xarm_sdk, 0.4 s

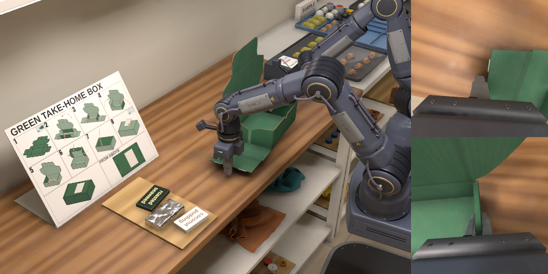R 527 -135 30, 50 7 -86, 1 -100 -7, 9. L 510 266 24, 0 -1 -100, 2 -100 1, 0. Base. Camera -60 1496 1065, 39 -73 -56, -89 -46 -1
right.set_servo_cartesian([526.7, -135.1, 29.7, -175.4, -30.2, -1.7])
right.set_gripper_position(70)
left.set_servo_cartesian([509.6, 266.2, 23.8, 179.5, 0.0, 1.2])
left.set_gripper_position(0)
base.move(0.0, 0.0, 0.0)

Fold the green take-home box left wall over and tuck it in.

right.set_servo_cartesian([526.7, -134.5, 25.1, -177.2, -30.0, -0.9])
right.set_gripper_position(0)
left.set_servo_cartesian([509.6, 241.6, 55.5, 168.6, -0.1, 1.0])
left.set_gripper_position(326)
